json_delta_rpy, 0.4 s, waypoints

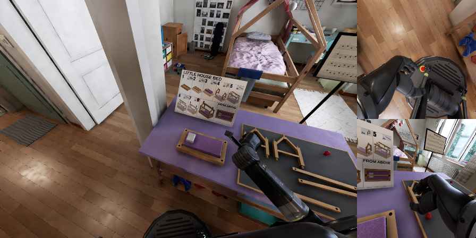R 414 -397 864, 52 -13 -84, 35 -87 35, 30, tips 15 24 124, 21 69 125, 4 69 125, -12 70 122, -28 72 109. L 69 259 510, -6 -76 -65, -42 -57 71, 60, tips 15 -9 124, 21 -84 126, 4 -84 125, -12 -85 122, -28 -87 109. Base. Head -8 46. Camera 72 -11 1436, 68 -10 -73, -14 -99 0

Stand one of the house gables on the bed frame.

{"right": {"position": {"x": -34.8, "y": -147.8, "z": 8.0}, "rotation": {"roll": 12.0, "pitch": 0.8, "yaw": -21.7}, "grip": 0.31, "thumb": {"thumb_x": -0.1, "thumb_y": 1.1, "thumb_z": 0.3}, "index": {"index_x": 0.5, "index_y": 0.9, "index_z": 0.6}, "middle": {"middle_x": 0.5, "middle_y": 0.4, "middle_z": -0.1}, "ring": {"ring_x": 0.0, "ring_y": -0.1, "ring_z": 0.0}, "little": {"little_x": 0.2, "little_y": 0.5, "little_z": -0.3}}, "left": {"position": {"x": -0.1, "y": 0.1, "z": -0.1}, "thumb": {"thumb_x": 0.0, "thumb_y": 0.2, "thumb_z": 0.0}, "index": {"index_x": 0.0, "index_y": 0.1, "index_z": -0.1}, "middle": {"middle_x": 0.0, "middle_y": 0.1, "middle_z": 0.0}, "ring": {"ring_x": 0.0, "ring_y": 0.1, "ring_z": 0.0}}}
